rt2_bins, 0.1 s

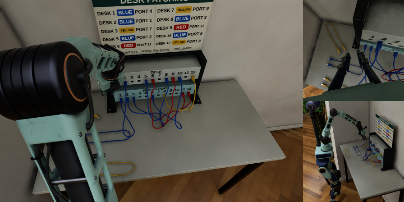R 574 116 215, 31 23 -92, 60 -80 1, 27. Base. Camera 23 -75 820, 64 -1 -77, 1 -100 2

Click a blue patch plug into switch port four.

0 122 136 122 129 126 143 205 128 128 128
